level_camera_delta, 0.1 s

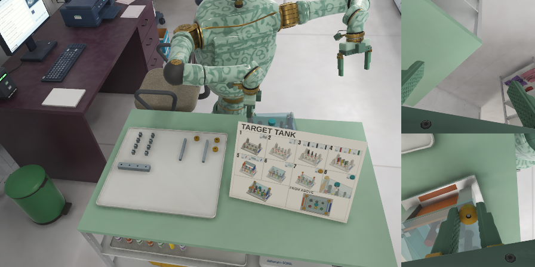R 134 942 990, -1 100 0, 16 0 99, 22. L 574 825 1087, 10 92 -37, 96 0 28, 110. Base. Camera 1056, -6 73 68, 100 8 0

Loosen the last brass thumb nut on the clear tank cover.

R502500500501446499478 L500500500 B500500500
